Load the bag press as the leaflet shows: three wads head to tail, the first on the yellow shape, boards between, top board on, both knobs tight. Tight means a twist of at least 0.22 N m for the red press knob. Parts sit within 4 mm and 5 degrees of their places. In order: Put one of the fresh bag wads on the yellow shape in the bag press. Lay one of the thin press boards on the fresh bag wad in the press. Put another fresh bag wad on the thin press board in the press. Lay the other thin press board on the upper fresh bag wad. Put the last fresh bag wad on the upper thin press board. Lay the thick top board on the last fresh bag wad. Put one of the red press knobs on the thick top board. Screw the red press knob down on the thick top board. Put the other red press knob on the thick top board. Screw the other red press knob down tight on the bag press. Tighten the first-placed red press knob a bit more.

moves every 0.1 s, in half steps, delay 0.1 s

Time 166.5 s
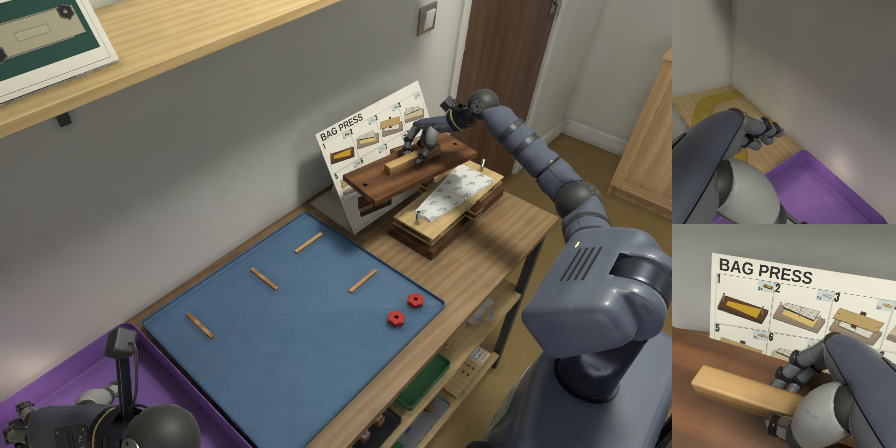C543 R548703533460587471444501583018t514529624i524562626m506563625r490543556l478542551e631691471 L415655338469565569593507536096t515512623i521394624m504394625r487393622l472396602e476676253

R593540519500484498500
R589540519500486500500
R583536517500488500500e522494495
R563526512500490500500
R543514508500492498500
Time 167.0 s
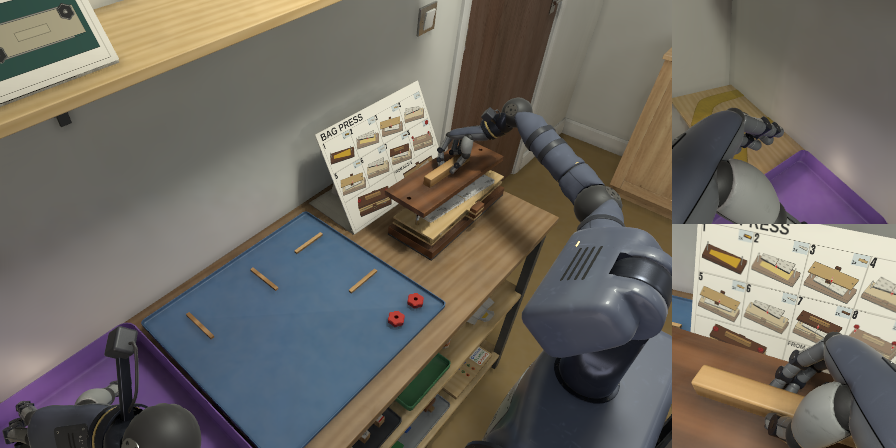C543 R573715538464587466433502574018t514529624i524562626m506562625r490543556l478542551e640691468 L415655338469565569593507536096t515512623i521394624m504394625r487393622l472396602e476675253

R520506503t506527490m500487494
hold
hold
hold
hold
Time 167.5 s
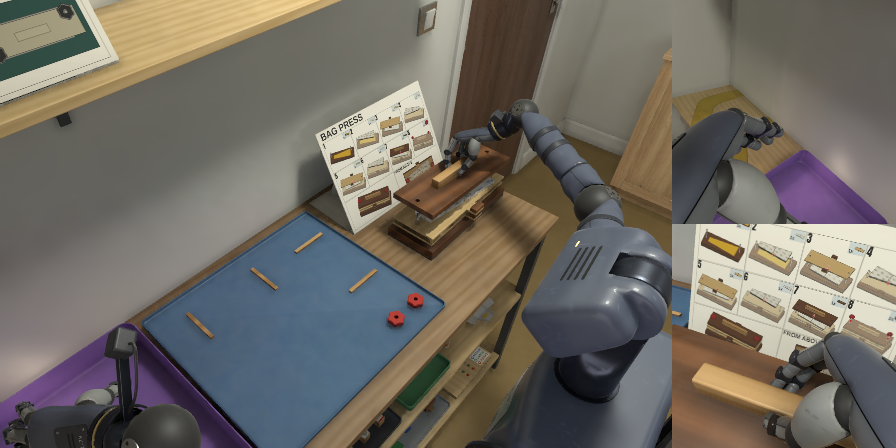C543 R579718540466587464430502572018t516529624i524562626m506562625r490543556l478542551e640691468 L415655338469565569593507536096t515512623i521394624m504394625r487393622l472396602e476675253

hold
R500494498
hold
R502494498
hold
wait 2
